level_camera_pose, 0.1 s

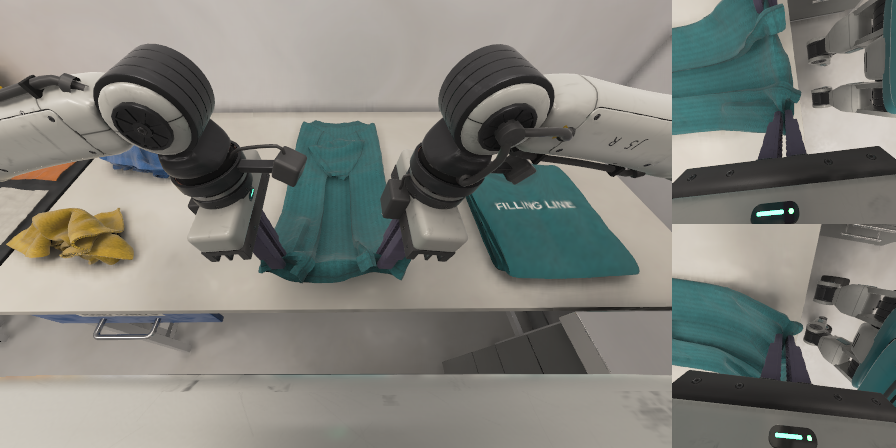R 81 353 185, -14 99 1, 0 1 -100, 8. L -96 352 184, 14 99 0, 0 0 -100, 6. Base. Head 0 54. Camera 1288, 0 81 58, 100 0 0
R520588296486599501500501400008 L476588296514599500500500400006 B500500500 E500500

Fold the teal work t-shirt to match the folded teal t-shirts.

R521581293486599500500500400007 L477581293514599500500500400007 E501500
